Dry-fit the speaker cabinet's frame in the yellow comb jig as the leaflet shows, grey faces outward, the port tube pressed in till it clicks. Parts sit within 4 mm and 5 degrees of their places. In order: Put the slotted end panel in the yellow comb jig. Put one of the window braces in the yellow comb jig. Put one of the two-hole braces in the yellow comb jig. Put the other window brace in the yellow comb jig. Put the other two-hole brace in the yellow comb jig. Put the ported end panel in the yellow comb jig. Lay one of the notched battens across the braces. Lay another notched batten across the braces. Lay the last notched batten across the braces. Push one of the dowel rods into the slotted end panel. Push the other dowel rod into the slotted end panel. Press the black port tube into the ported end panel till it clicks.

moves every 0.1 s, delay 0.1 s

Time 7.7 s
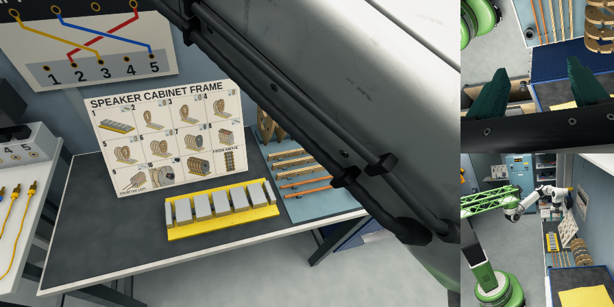C550 R564533347522598501478504597069e486496299 E456550

R554512541496489471500e512549530
R555509542496488470500e513550526
R556506542496487470500e517550524
R556501543495486469500e521552523
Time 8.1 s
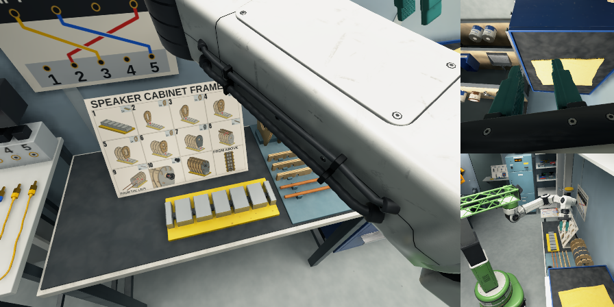C550 R587538365560580502469521593036e492515312 E456550

R555496543494486469500e526552521
R554492543493486469500e530548519
R554490544493486469500e535547517
R553488544493485469500e540547515
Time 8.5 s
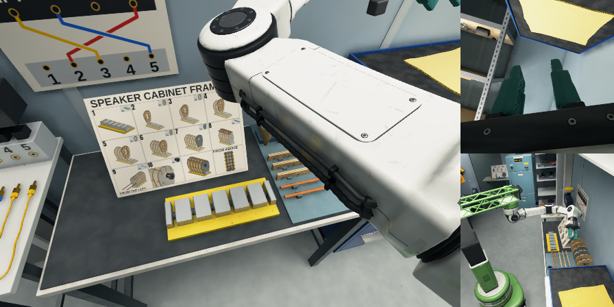C550 R610536384588547510466545583036e503536321 E456550

R552488544492484469500e545547512
R550487543490483469500e550544510
R548487541489483469500e554542506
R546488540489483470500e559538503
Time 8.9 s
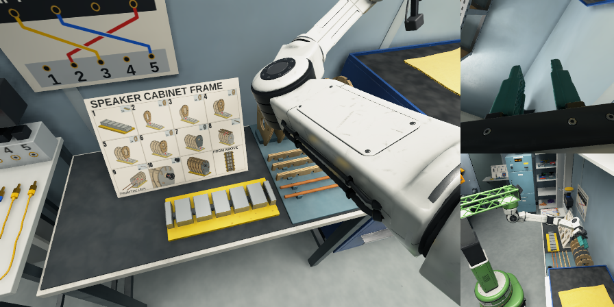C550 R632531402596508528475569568036e522554327 E456550

R543489539487482472500e565534499
R541491536485481473500e569530495
R538493533484481474500e572525490
R531495528484483476500e570519487
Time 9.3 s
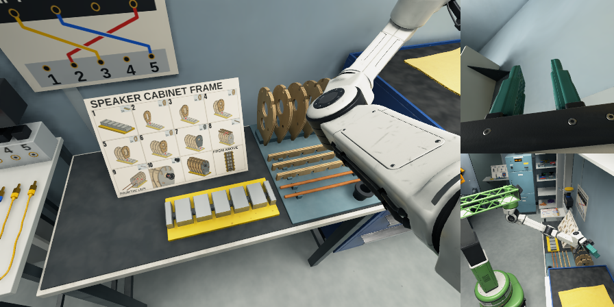C550 R650526418583478552493587548036e549568328 E456550

R525496523484485479500
R518497517485487481500
R511498512486488482500
R504499509486489483500
